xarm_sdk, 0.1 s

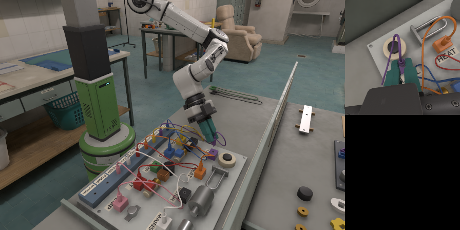R 797 -252 93, 59 -22 -77, -36 -93 0, 12. Base. Camera 1000 -837 535, -45 73 -50, 85 52 -1
arm.set_servo_cartesian([797.5, -251.7, 92.6, -179.7, -39.3, -21.1])
arm.set_gripper_position(105)
base.move(0.0, 0.0, 0.0)

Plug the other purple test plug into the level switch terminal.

arm.set_servo_cartesian([797.9, -252.1, 88.2, -179.4, -39.5, -21.2])
arm.set_gripper_position(0)
